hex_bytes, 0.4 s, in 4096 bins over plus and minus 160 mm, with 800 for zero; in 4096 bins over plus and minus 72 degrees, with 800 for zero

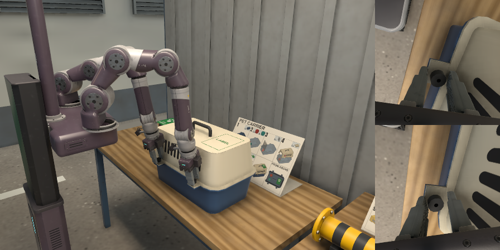R 22 612 1049, 16 98 14, 47 -20 86, 34. L -145 613 1247, 16 98 13, 68 -20 71, 33. Base. Camera 780, 0 33 94, 100 0 0

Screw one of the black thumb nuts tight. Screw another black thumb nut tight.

8107F68067F081C2D0A677FD7FE8018028002D7A5C800800800
